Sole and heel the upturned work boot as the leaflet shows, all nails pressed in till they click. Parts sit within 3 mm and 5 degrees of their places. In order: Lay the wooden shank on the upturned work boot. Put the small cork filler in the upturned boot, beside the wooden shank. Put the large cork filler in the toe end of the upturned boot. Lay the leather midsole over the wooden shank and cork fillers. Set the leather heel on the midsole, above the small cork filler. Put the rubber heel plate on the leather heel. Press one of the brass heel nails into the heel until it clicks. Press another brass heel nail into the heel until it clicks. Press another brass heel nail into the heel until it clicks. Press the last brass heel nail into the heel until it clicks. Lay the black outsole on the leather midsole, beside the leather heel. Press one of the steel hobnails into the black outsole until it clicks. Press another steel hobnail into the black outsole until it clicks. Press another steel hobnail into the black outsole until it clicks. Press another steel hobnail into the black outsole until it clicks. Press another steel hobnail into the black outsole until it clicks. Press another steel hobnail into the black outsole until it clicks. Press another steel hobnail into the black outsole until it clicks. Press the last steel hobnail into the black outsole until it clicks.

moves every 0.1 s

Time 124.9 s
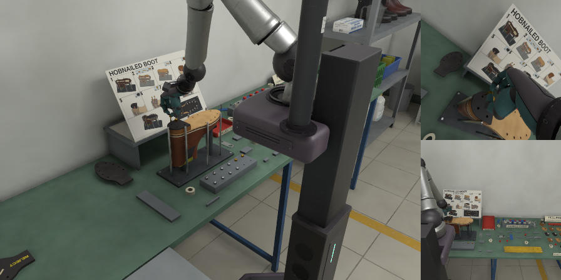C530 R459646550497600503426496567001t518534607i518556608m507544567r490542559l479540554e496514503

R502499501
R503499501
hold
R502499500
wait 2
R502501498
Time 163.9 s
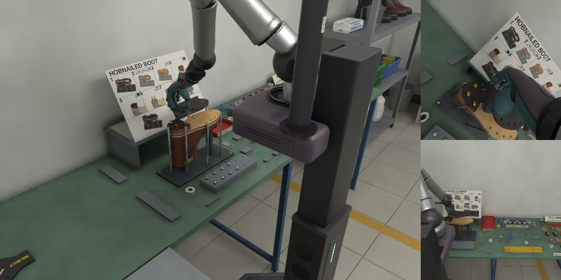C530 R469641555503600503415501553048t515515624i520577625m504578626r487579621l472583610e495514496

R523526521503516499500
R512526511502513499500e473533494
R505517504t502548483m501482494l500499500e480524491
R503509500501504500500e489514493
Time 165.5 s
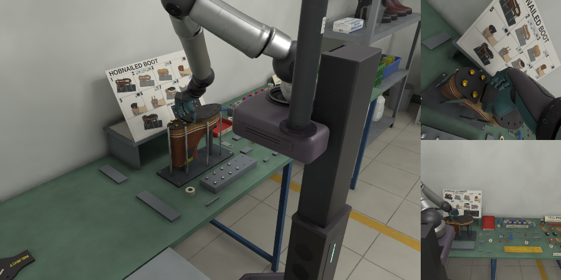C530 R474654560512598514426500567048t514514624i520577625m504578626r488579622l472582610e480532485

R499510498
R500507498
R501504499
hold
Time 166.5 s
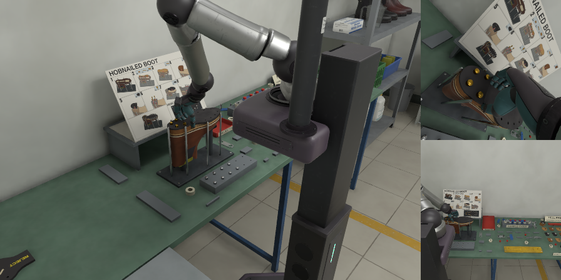C530 R474657559512598514426499567050t514513624i521577625m504578626r488579622l472582610e478536484

Rt500497500i499504500m500504500r500505500
Rt501492499i500511500m500510499r500511500l500510498
Rt501491499i500514500m500510499l500510498
Rt501495500i501510500m500505499r500504500l500505499
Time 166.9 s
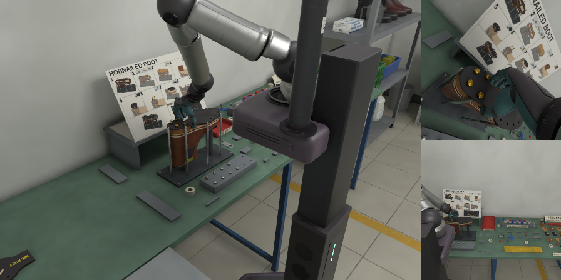C530 R473657559512598515426499567069t515504624i520588625m504588626r488588622l472592608e478536484

Rt500500501i501500500l500498501
R502495500t500503501i501496500m500499500
R502488500t500503500m500499500
R502483500
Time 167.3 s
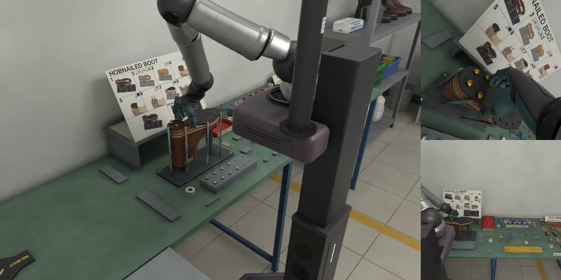C530 R474656559512598514426499567068t515505625i521588625m504588625r488589622l472590609e479535484

R502482500
R502485501
hold
hold
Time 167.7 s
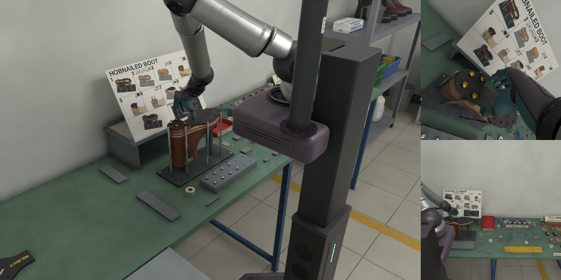C530 R474651559512598515426499567067t515506624i521588625m504588625r488589622l472590609e482530484

hold
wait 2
Rt500498500i499502500m500494499r500498500
Rt500492501i497508501m500478490r500484496l501494501
Rt500486500i495514500m501460469r501464481l505468497
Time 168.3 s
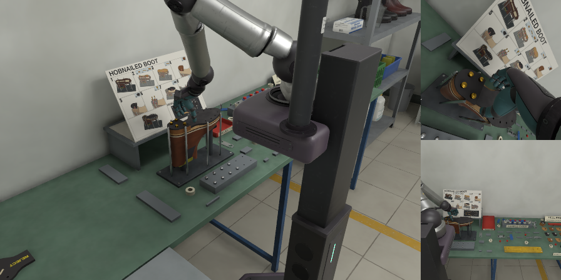C530 R474651559512598514426499567067t515503625i520592626m504578622r488583621l472588610e482529484

Rt500486499i495514498m502466461r502457458l507450475
Rt500490498m502482463r502473454l505461454
Rm501495480r501490471l501486458
Rl500500479
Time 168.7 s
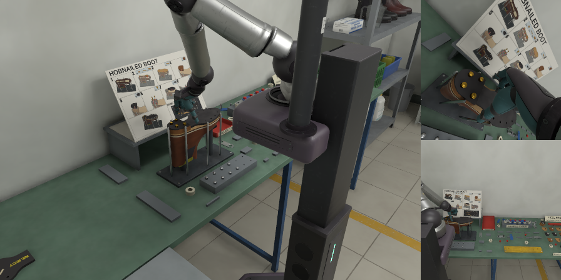C530 R474651559512598514426499567071t515488623i515605624m506544577r490541572l479537567e482529484

Rm500500498r500500498l500502494
R503498498500499501500t500505501i500495501m500500499r500500495l500500497
R509491492501495504500t500516501i500488501
R518483485502489507500t500515500i500488501
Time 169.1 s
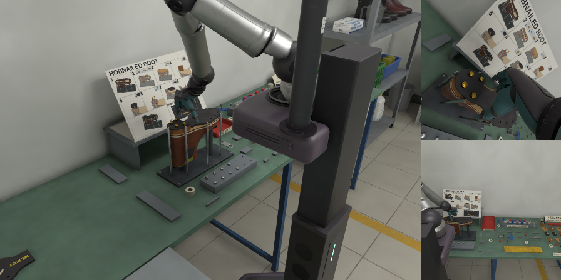C530 R474650559511598515425498566061t515495624i515598626m506543575r490540567l478539560e482529484

R526477478504484510500t500512495i500492498e502496491
R531475473504482512500t500510489i500491489e500500495
R532479470504482513500t501511484i501488482
R530486470504483512500t501511487i501490485
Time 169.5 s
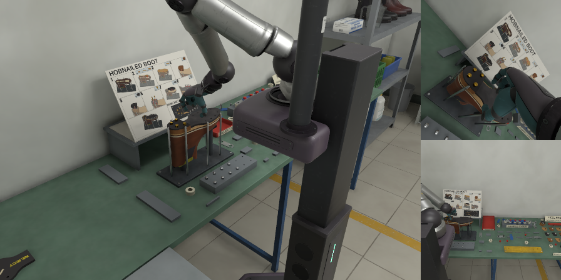C530 R483643551495598520415486550035t516512613i516581615m506543575r490540566l478539560e483528482

R526494473504485510500t501512493i501491493
R522502475503488508500t501510498i501490499
R521518476500494506500t501508500i501493500
R520534475497499503500t500504498i501495497m500500498r500500499l501501499e478550518
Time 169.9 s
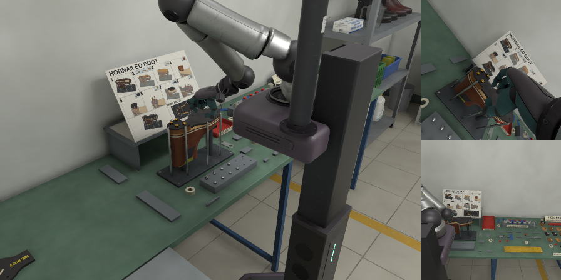C530 R490643542483596522410475537016t517525607i517569608m506543575r490540566l478539560e478537487

R518551476494505500500t500498500i501495500m500500499r501500500l501500500e478556515
R515561478493509497500t500502500i500496500e482557509
R514566480492511496500t501508497i502488496m500500499r500501498l500500499e486555510
R513568481492512495500t500502500i500499500m500500501r499500500l500501500e491554509
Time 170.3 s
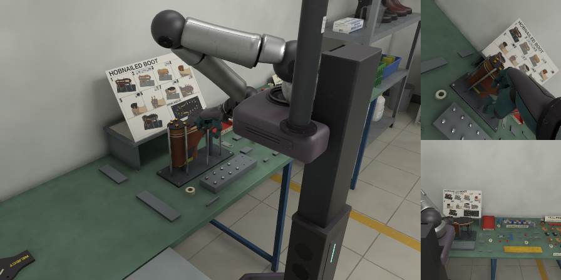C530 R495661535486598516413480545009t517529606i518562606m506543573r491540565l479539559e472555491

R513568481492513495500t500502500i500497500m500500501e494551509
R512568481492513495500t501509497i501493497m500500498r500500499l500500498e496548508
R512567481492512496500t500500501i499503502m500500501r500500501l500499500
R512564483492512496500i499506502m500500501
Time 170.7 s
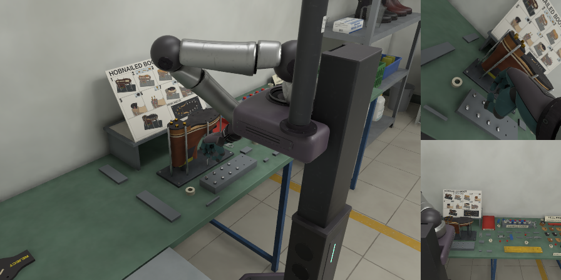C530 R499684528493599509420489559000t518535604i519557605m506543573r490540565l478539558e470572494

R511553486493510496500
R508539489495507497500
R505522493497504498500
R503510497
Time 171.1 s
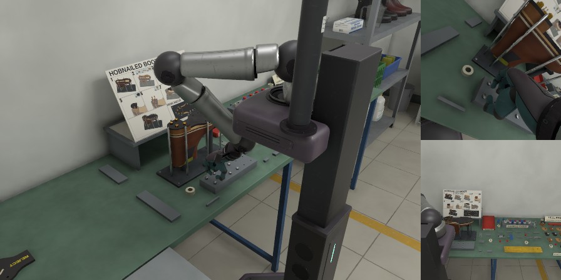C530 R502699524497600503425496567009t517530607i518564607m506543574r490540566l478538559e470583497

hold
hold
hold
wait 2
R501506501e500506497
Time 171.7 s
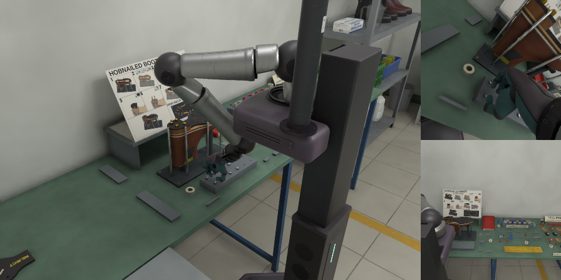C530 R502700524498600502426497567009t517530607i518564607m506543574r490540566l478538559e470583498

R501511501
R502514501
R502513500t500505500i500495501
R502509500
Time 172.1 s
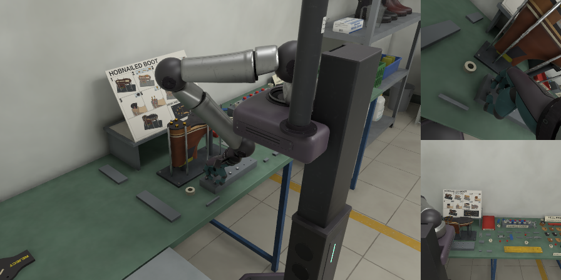C530 R502704524497600502426497567005t517532607i518562608m506543574r490540566l478538559e471587497

R501506500i501495500
R501502500i501494500
Rt500496500i501494500
Rt500497500i500499499
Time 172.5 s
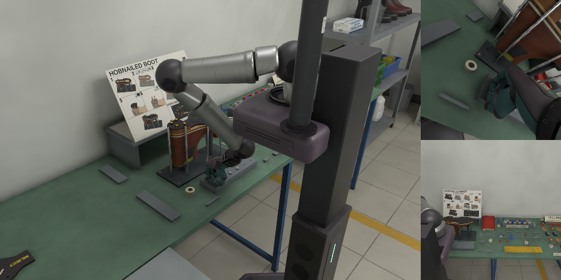C530 R502705524498600502426497567002t517532606i519556609m506543574r490540566l478538559e471588497

Rt500501499i500498498m500500499r500500499
Rt501505498m500500497r500500497l501501498
Rt501503499i501497499l501501497
Rt501503499i501496498m500500497r500500497
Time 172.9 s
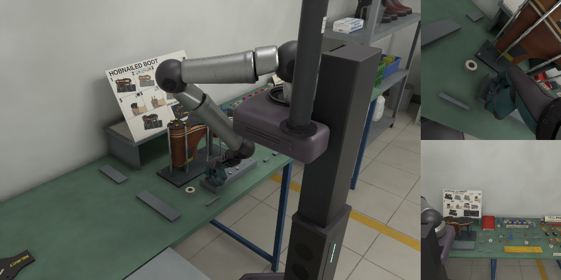C530 R502705524498600502426497567001t518534606i519557608m506543571r490540563l479539557e471588497

R501498500t500503499i501495498m500500497r500500497l501500498
R501486500m500500497r500500497l500500498
R501471501m500500497r500500497l500500498
R501453503
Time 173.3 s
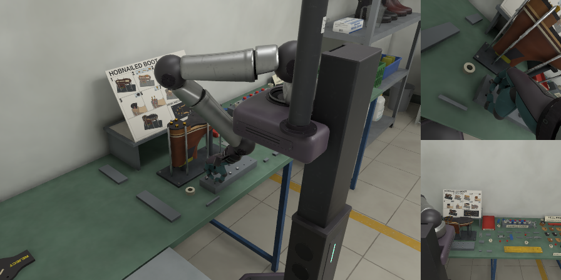C530 R502700524498600502426497567001t518534607i519556608m506543567r490540560l479539554e471585497

R499442506500501500500t500502498i500497498m500501498r500501498l500501498
R495437516500504500500t500501499m500501499r500502499l500501499e503431503
R491438526500506500500r500502500l500501500e508423505
R488440533500508500500m500500501r500501501e516419509
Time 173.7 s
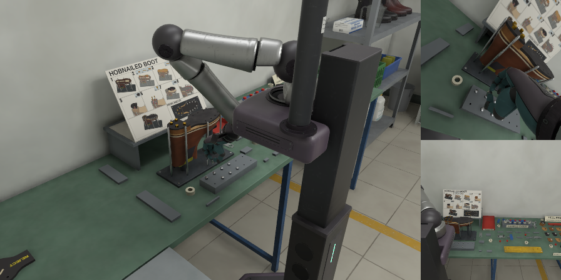C530 R499680530498600503429497570001t518534607i519556608m506544566r490542559l478541554e471564498

R487441537500509500500l501500501e523416509
R486442539500510500500e531416507
R485444540500510501500e537419505
R484450545500510500500e540429506
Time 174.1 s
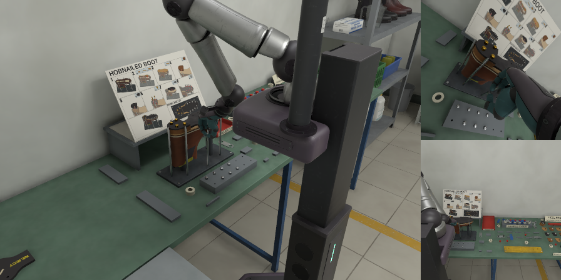C530 R494661542498600503437496577001t518534607i519556608m506544567r490542560l479541554e479536501

R482457550500509500500e538443509
R479470557500509500500
R476482562500509500500
R476494564501509500500
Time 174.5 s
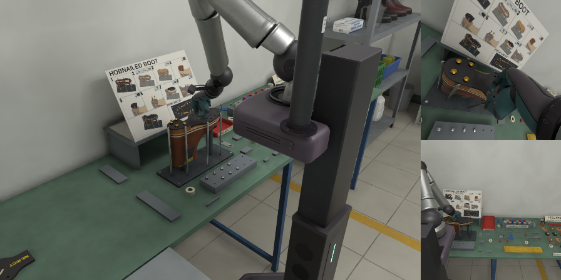C530 R486652561498600502445497584001t518534607i519556608m506544567r490542560l479541554e490521506

R476501561501509500500
R481506550501507500500
R487507536500506500500
R493506520t500502499m500500501
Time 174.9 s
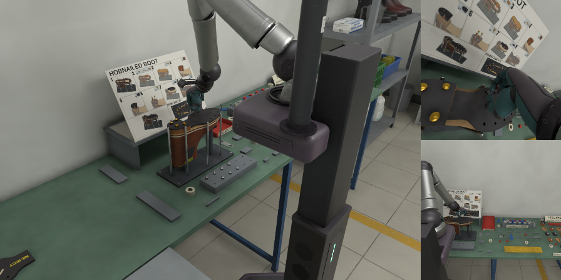C530 R479654577499600503452497588001t518534607i519556608m506544567r490542560l479541554e491523515

Rt500501499
hold
Rr500500501
hold
hold
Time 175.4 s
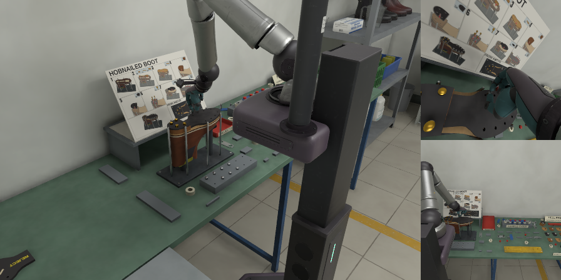C530 R479654578499600503453497588001t518534607i519556608m506544568r490542561l479540554e491524516

R502501500
R502503499
R502504499
R501505499
